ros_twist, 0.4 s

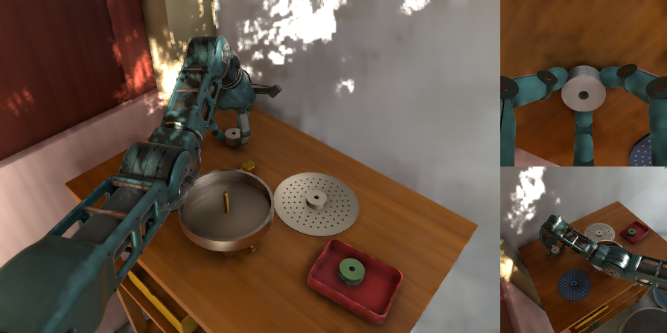R 679 266 23, 0 0 -100, -99 -14 0, 35, tips 0 -26 152, 22 13 151, -23 13 152. Camera 152 -213 583, 57 46 -68, 64 -77 0

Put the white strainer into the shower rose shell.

twist: {linear: {x: 0.001, y: -0.001, z: 0.098}, angular: {x: 0.00, y: 0.00, z: 0.00}}
gripper: {position: 0.021}
thumb: {thumb_x: 0.000, thumb_y: 0.000, thumb_z: 0.000}
index: {index_x: 0.000, index_y: 0.000, index_z: 0.000}
middle: {middle_x: 0.000, middle_y: 0.000, middle_z: 0.000}
